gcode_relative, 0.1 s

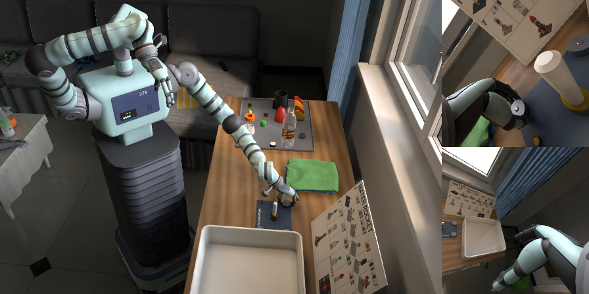R 405 -10 643, 0 0 -100, 100 0 0, 81, tips 13 -10 103, 18 89 104, 3 90 105. L 548 419 28, -3 2 -100, -63 -77 0, 31, tips 12 -17 104, 18 -59 105, 3 -62 105. Base. Camera 1327 -385 1242, -66 41 -63, 54 84 -2

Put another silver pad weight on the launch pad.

T2 G91 G1 X-0.7 Y-0.6 Z8.1 A0.0 B0.0 C0.0 S39.9
T2 M100 (thumb) 0.1 4.3 0.0
T2 M100 (index) 0.0 -6.2 0.0
T2 M100 (middle) 0.0 -5.0 -0.1
